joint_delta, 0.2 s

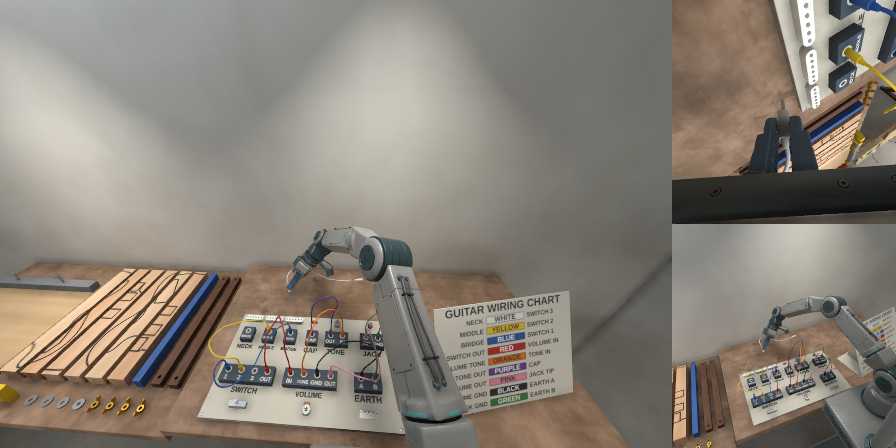R joints -8 62 24 64 22 63 -62, 610 361 116, -30 58 -75, -87 15 47, 10. Torso joints 586. Base. Camera 13 155 770, 85 5 -53, 6 -100 0

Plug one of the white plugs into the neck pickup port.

R497496528507482511427490 B500500500
